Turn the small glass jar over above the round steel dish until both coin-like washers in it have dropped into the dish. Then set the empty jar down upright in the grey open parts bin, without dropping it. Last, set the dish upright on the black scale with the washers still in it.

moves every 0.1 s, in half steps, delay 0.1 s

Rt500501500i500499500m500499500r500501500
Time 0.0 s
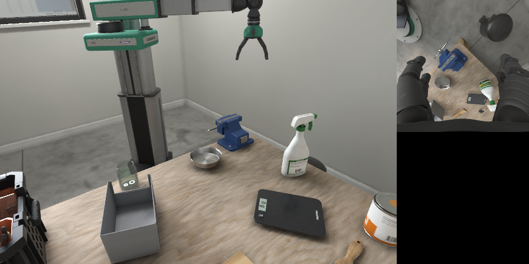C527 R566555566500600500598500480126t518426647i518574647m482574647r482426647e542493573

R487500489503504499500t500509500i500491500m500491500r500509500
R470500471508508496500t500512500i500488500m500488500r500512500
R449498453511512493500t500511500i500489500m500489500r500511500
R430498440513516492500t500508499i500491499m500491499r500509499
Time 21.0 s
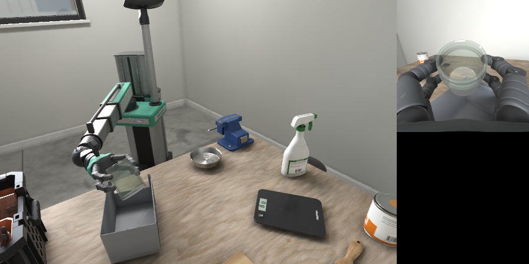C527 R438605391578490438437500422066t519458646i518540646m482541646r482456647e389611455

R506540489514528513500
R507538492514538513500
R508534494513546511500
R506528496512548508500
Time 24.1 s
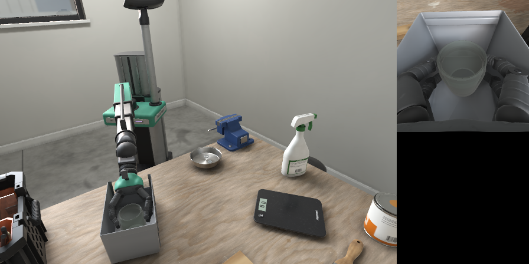C527 R440642384520550416403500477075t519454646i518544647m482545646r482452647e421611460

Rt500497500i500505500r500499500
hold
hold
R499492502496500499500
R499484502491500497500
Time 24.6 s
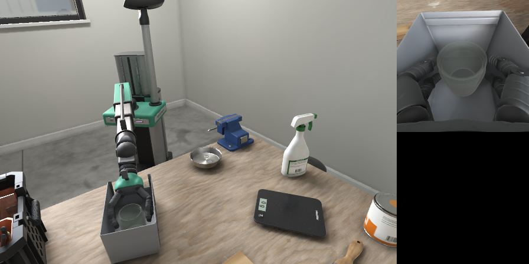C527 R440642384520550416403500477084t519450647i518550647m482550646r482450647e420611460

R499478502489500496500
R499476502486500497500
R499482502
R500492500496500499500
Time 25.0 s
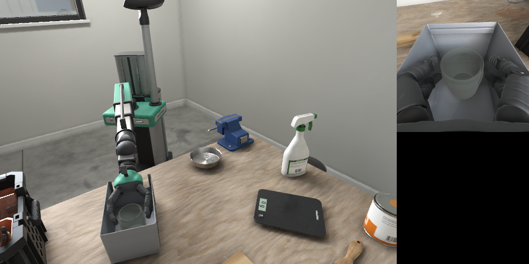C527 R440637385521542412403500477084t519450647i518550647m482550646r482450647e420611463

hold
hold
hold
R500492500e498492499
R500478500e498478499
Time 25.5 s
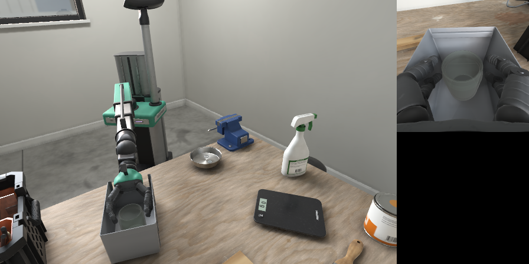C527 R440636385521541411403500477084t519450647i518550647m482550646r482450647e420610463

R500462500e497464501
R500450500e497458501
R500444500e499456504
R500448500e499458504
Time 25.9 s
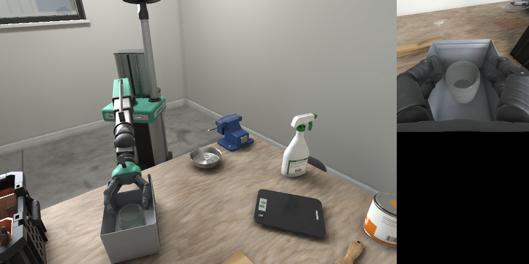C527 R440626385522540411403500477084t519450647i518550647m482550646r482450647e419601463

R500454500e498458499
R500464500e499458497
R500480500e499476497
hold
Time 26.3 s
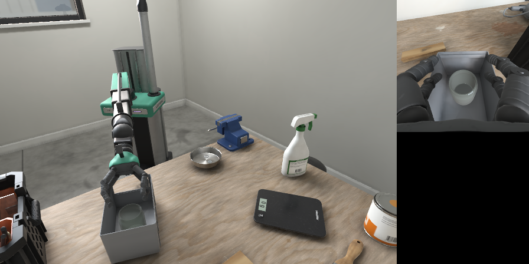C527 R440618385521541411403500476084t519450647i518550647m482550646r482450647e420593463

hold
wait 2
Rt500499500i500502500m500502500r500498500
Rt500487499i500513499m500513499r500487499
Rt500469494i500532494m500532494r500468494
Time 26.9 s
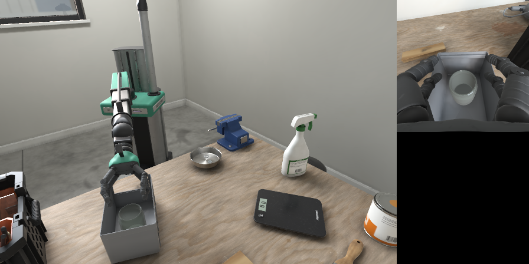C527 R440618385521541411403500476086t519449647i518551647m482551646r482449647e420593463

Rt500458485i500544486m500543487r500456486
Rt500464482i500539483m500539483r500461482
Rt500479486
hold
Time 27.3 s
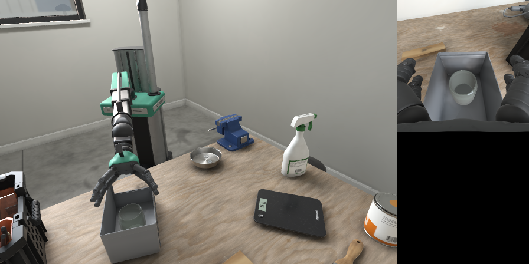C527 R440618385521541411403500476126t519409635i518597633m482596633r482404633e420593463

Rt500494494i500503497m500504497
Rt500497497
R504494508497498501500t500505504i500495503m500494503r500506503
R513480524487494506500m500494503
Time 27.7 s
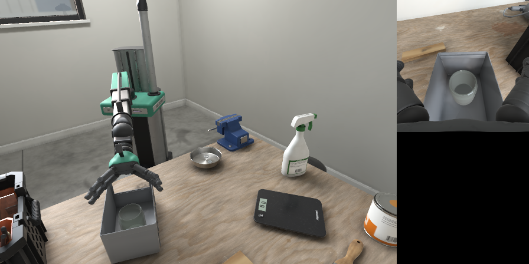C527 R440618385522541411403500476126t519400628i518602629m482602629r482400630e420593464

R527468545480490508500i500494503m500494503r500506503
R541466565480488508500t500501501i500498501m500499500r500501500
R555472580483486507500t500504503i500495504m500494504r500506504
R567488589492486504500t500501501i500498501m500499500r500499500
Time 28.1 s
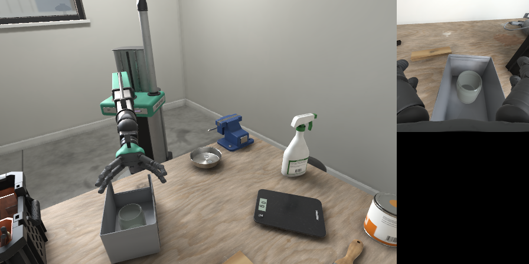C527 R447612396527530408405491469126t519405632i518595633m482594634r482408634e423593479

R575504596503488499500t500502501i500495503m500495503r500504502
R574512598508488496500i500500499m500502499r500497499
R569516600509488499500t500500501i500501499r500498499
R567518601510488501500
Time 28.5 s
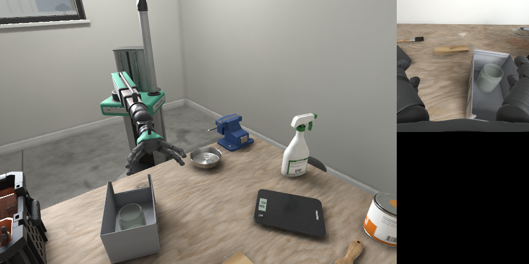C527 R463613418535531412409492461126t519407633i518592635m482591635r482408635e432593497

R563522604512486502500
R559528605516486503500
R555534604520488505500
R553540603521490505500
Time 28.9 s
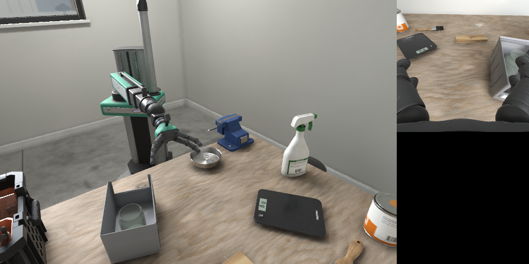C527 R477618442542541419413494451126t519407634i518593634m482593634r482407635e439593515

R549544604526490505500
R544544606526490505500
R539546607527488507500
R533548607528488512500
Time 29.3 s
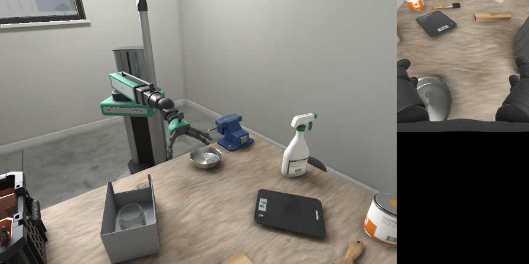C527 R488628466546556431417500445126t519407634i518593634m482593634r482407635e445593529

R527550600528490516500
R517548586526492517500
R510542569523492519500
R503534554519494517500
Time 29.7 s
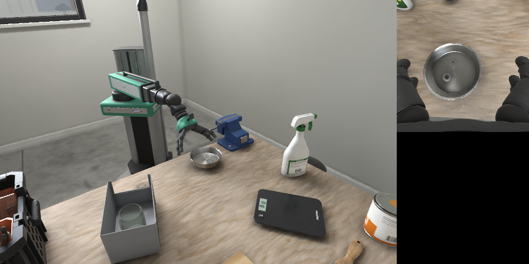C527 R493638487542574447420502439126t519407634i518593634m482593634r482407635e450593539

R500524536514496513500
R499512516
hold
hold
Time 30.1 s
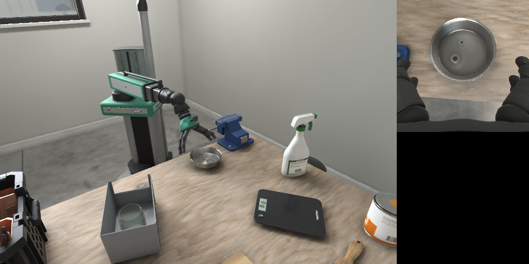C527 R493643494537581454422500437126t519407634i518593634m482593634r482407635e452593540

R501500498499500502500
hold
R500500500500500500500
R503502497502500501500
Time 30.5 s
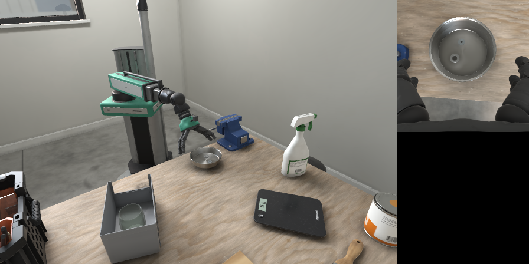C527 R493643494537581454422500437126t519407634i518593634m482593634r482407635e452593540

R510508489505500504500
R515514480508500507500
R520518473512500508500
R523518470513500511500
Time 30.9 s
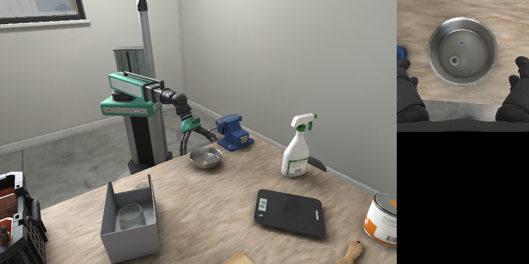C527 R495645491534584458422500437126t519407634i518593634m482593634r482407635e458593533

R524516472513500511500
R521514476512500508500t500503502i500499501
R515512480510500508500t500507505i500492505m500493504r500506504
R509508486506500506500t500502501i500499500m500500499r500499499
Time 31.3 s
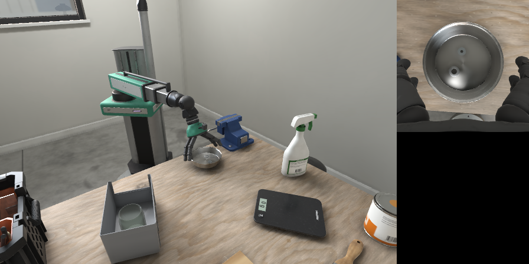C527 R500649485527590466422500437126t519408635i518592635m482593634r482407635e466593523

R505502493t500507503i500491504m500492504r500508504
R501500498t500499499i500501499m500501500r500501500
Rt500501501i500501500m500500501r500503502
Rt500501501i500500501m500498502r500503502
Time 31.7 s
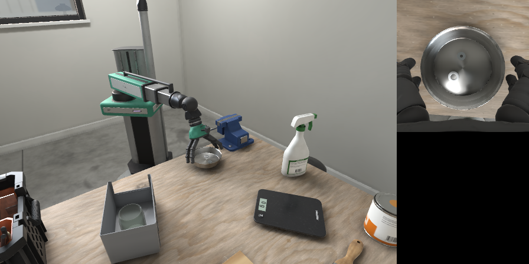C527 R501649484525591468422500437126t519412637i518588637m482590637r482412637e468593521

Rt500503503i500498502m500495504r500503503
Rt500503503i500497503m500494504r500504503
Rt500503503i500497503m500495504r500504503
Rt500505503i500496503m500494503r500505503
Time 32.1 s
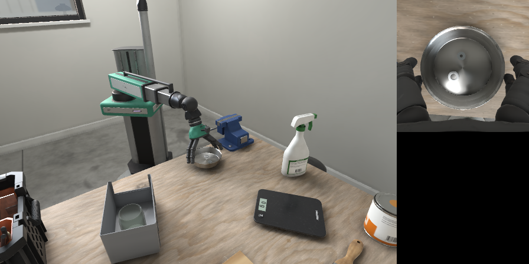C527 R501649484525591468422500437126t519416641i518586639m482584641r482416640e468593522

Rt500505503i500494504m500494504r500505503
Rt500505503i500494504m500494504r500504503
Ri500494504r500499500
Rt500501500i500494503m500500499
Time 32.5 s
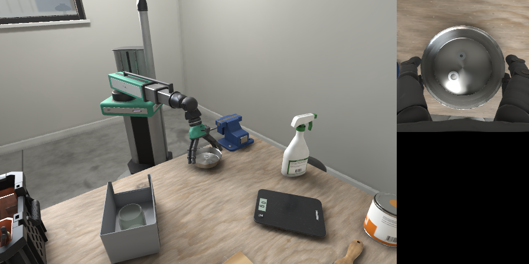C527 R501649484525591468422500437126t519420644i518580644m482580644r482418642e468593522

Rt500498498i500493503m500500499
Rt500502500m500492503r500506503
Rt500512505i500481506m500478508r500521508
Rt500522507i500465508m500463509r500535510
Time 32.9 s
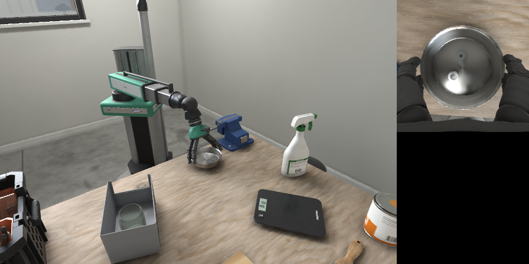C527 R500649484525591468422500437126t519421643i518577645m482577644r482418643e468593522

Rt500526507i500457507m500457508r500542509
Rr500540509
Ri500458507
Rt497523506i500457507
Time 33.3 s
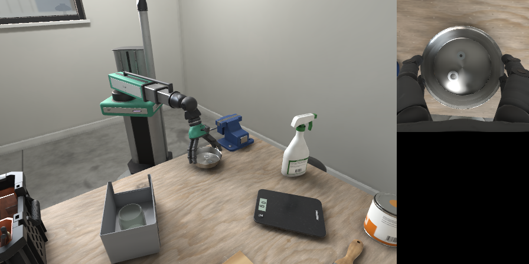C527 R500649484526591467422500437126t521425645i518575646m482574645r482421643e467593522

Rt497522506i500459507m500459507r500540509
hold
R504498499e508492494
R505484498e508478494
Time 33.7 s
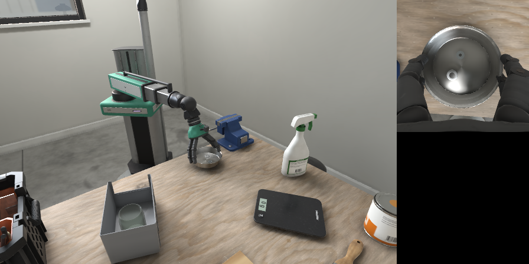C527 R500648484526591467422500438125t521432648i518574646m482571647r482419643e467593522

R504468499e508466494
R502464501t498517503i500473504e503460497
R501470498t499511501i500480496m500468498r500535501e503470497
Rt500513499i500484495m500481495r500521498
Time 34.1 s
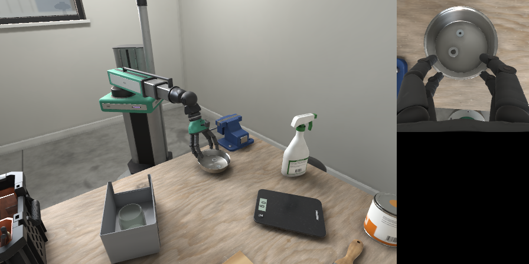C527 R501641484525591468422500437070t519450651i518535652m482534652r482460652e468585522

R500510500500500500500t500520496i500472486m500473486r500529488e499510502
R500514500t500531490i500474486m500474486r500527486
Rt500527490i500480489m500480489r500522488
Rt500527490i500481493m500481493r500519492
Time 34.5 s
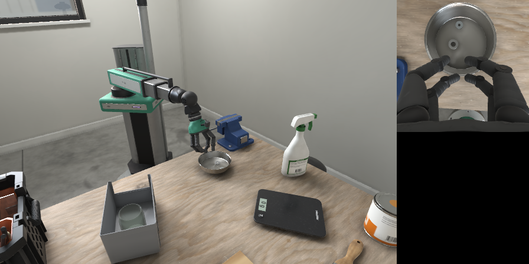C527 R501643484525591468422500437007t518481643i518505637m482505638r482492639e468587522

Rt500517495i500487497
Rt500511498i500490498m500485496r500515495
Rt500505500i500497501m500492499r500508498
Rt500494505i500510509m500509507r500493506
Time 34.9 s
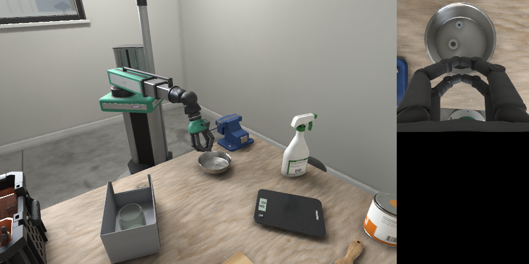C527 R501643484525591468422500437000t518490643i518500639m482503641r482492642e468586522

Rt500497504i500510508m500507506r500494505
Rt500499503i500507506m500505505r500497504
Rt500503500i500499501m500499501r500501501
Rt500505500i500496500m500496500r500504500
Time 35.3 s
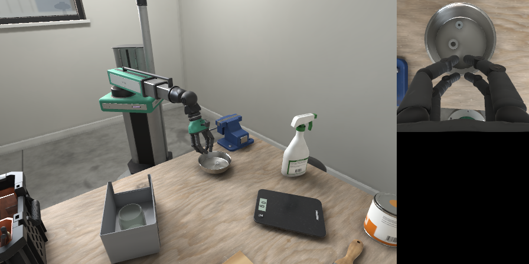C527 R501643484525591468422500437005t518487647i518509647m482509647r482487647e468586522

Rt500505500i500496500m500496500r500505500
Rt500499500i500503500m500502500r500499500
Rt500489500i500515500m500514500r500490500
Rt500485500i500521500m500521500r500481500
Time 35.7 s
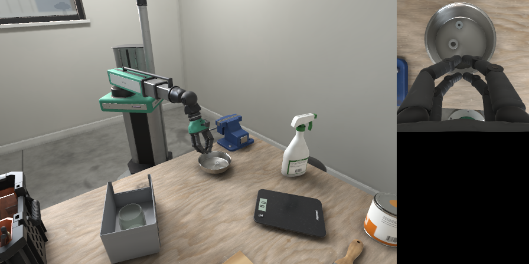C527 R501643484525591468422500437007t518487647i518510647m482510647r482488647e468586522

Rt500481500i500526500m500526500r500480500
Rt500478500i500527500m500527500r500476500
Rt500473501i500529500m500529500r500471500
Rt500468500i500529500m500529500r500469500
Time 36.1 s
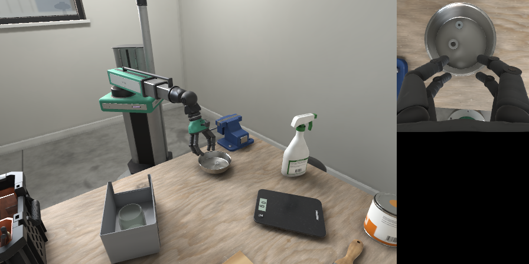C527 R501643484525591468422500437065t518460647i518541647m482541647r482460647e468586522

Rt500469499i500529499m500529499r500473499
Rt500474497i500528496m500528496r500475497
Rt500476493i500528491m500528491r500472491
Rt500478488i500528486m500528486r500469486
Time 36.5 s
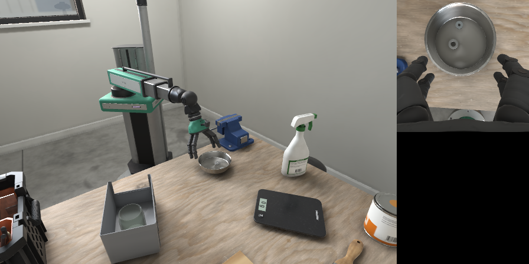C527 R501643484525591468422500437126t518423645i518577644m482577644r482426645e468586522

Rt500477484i500525485m500525485r500472484
Rt500483486m500517488
hold
Ri500503497
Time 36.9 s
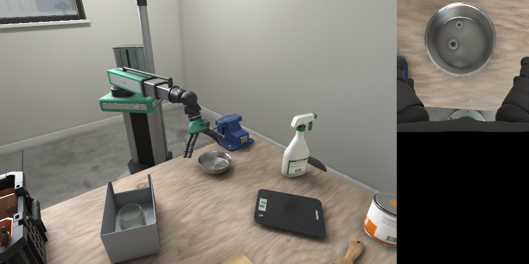C527 R501643484525591468422500437126t518400628i518601630m482601629r482399630e468586522

Rt500502501i500498501m500498502r500502501
R510502489502500501500t500505504i500495503m500494504r500505503
R523504476503500503500t500505504i500495503r500505503
R531506464505502504500t500505505i500495503r500506503
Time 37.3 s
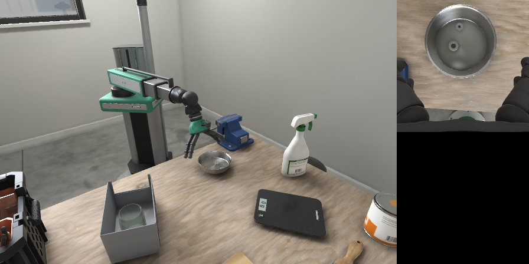C527 R503643481524592469422500437126t518404631i518597632m482597632r482403632e471586518

R535506461507502505500t500500501i500499501m500500499r500501501
R531506464505500504500t500506504i500490506m500491505r500510506
R527504471503500503500t500502502i500499501m500499501r500502502
R514502484t500508505i500491506m500491506r500511506
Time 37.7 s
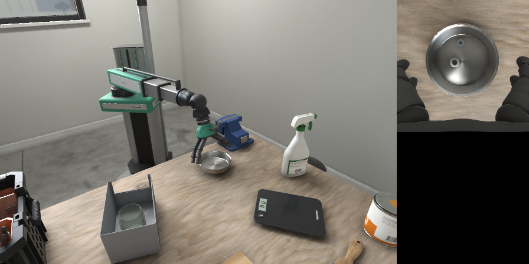C527 R510644474521594473421500438126t518408634i518591636m482591635r482410636e479586509

R504502495502500501500t500499499i500502498m500502499r500497498
hold
hold
hold
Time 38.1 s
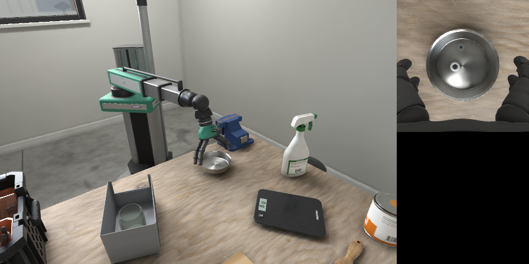C527 R510644473521594474421500438126t518408634i518592635m482593635r482408635e480586507

R500508500e499508502
R500522500e499522502
R500532500e499534502
R500532500e500532500
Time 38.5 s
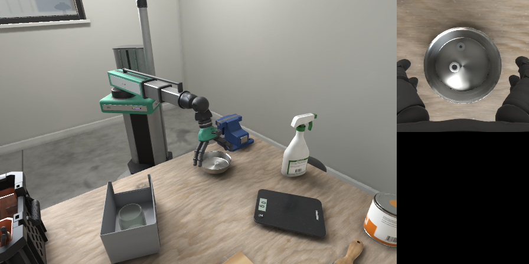C527 R510649473521594473421500438126t518407634i518593634m482593635r482407634e480591508

R500522500e500522500
hold
hold
hold
hold
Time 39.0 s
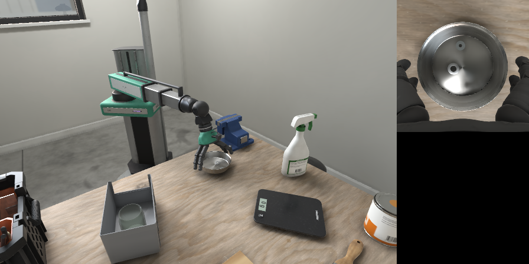C527 R510651473521594473421500438126t518407634i518593634m482593635r482407634e480593508

Rt500503503i500495503m500497501r500503502
Rt500504504i500495504m500497502r500504503
Rt500504504i500495504m500496502r500504502
Rt500505504i500496503m500495504r500506504
Rt500506504i500495504m500494504r500506504
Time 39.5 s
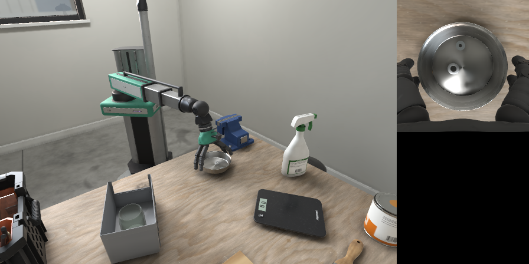C527 R510651473521594473421500438126t518412638i518588638m482589637r482411637e480593508

Rt500506504i500495504
Rt500505503i500495503m500495503r500505503
Rt500504502i500493504m500495503r500505503
Rt500501501i500493504m500496503r500505503
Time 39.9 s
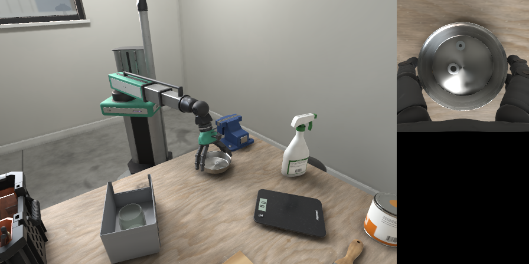C527 R510651473521594473422500438126t518418642i518582642m482583641r482417641e480593508

Rt500498499m500496503r500499500
Ri500500499m500496503
Rt500504502i500493503m500495502r500506503
Rt500514505i500479507m500481506r500521508
Rt500523508i500464509m500466508r500536510
R503500499t500525507i500459508m500463508r500539509
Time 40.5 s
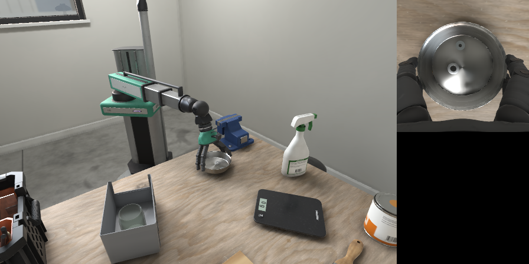C527 R510651473521594473421500438126t519419643i518578644m482577644r482419642e480593508

Rt499524507i500458508m500466507r500536509
Rt499524507m500468507r500533508
Ri500460508
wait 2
R501490498e500490500
R501474498e500474500
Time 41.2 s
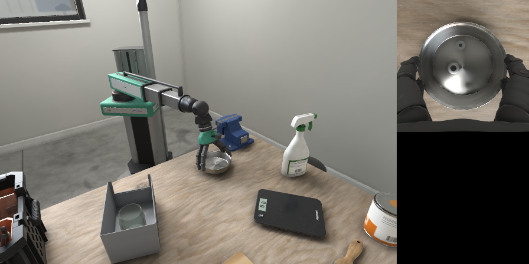C527 R510651473521594473422500438126t519421643i518577644m482574644r482423643e480593508

R500462500e500462500
R500460500e499464502
R500472500e499474502
R500488500
